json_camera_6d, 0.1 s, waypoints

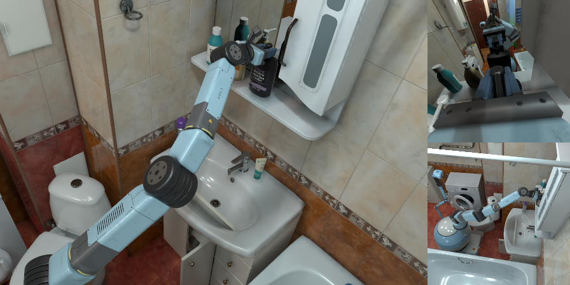R 198 -331 1318, 70 -26 66, 67 56 -49, 27. Camera 1780, 9 -72 -69
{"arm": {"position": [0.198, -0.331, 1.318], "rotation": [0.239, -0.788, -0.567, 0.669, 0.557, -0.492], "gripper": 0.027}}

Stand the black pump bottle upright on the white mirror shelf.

{"arm": {"position": [0.198, -0.328, 1.320], "rotation": [0.236, -0.789, -0.568, 0.669, 0.556, -0.493], "gripper": 0.000}}
